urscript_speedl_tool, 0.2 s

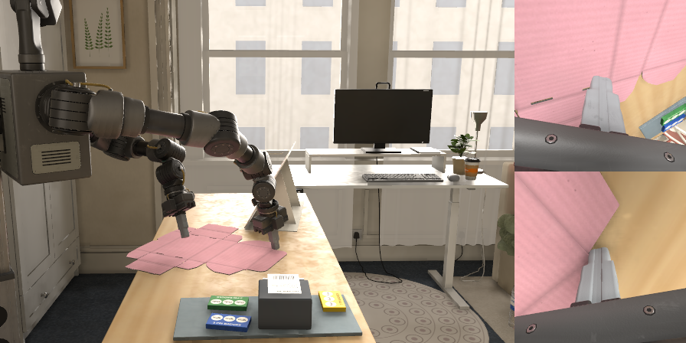R 60 589 1652, 18 97 18, 73 -26 64, 0. L -229 543 1629, 26 86 -43, 72 -47 -51, 0. Base. Camera 603, 0 20 98, 100 0 0

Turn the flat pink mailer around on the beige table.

speedl(in_tool([-0.006, -0.126, -0.032, 0.06, 0.00, 0.04]), a=5) # right
rq_move(255) # right
speedl(in_tool([0.002, 0.003, 0.005, 0.00, 0.00, 0.00]), a=5) # left
rq_move(252) # left
set_base([0.000, 0.000, 0.00])
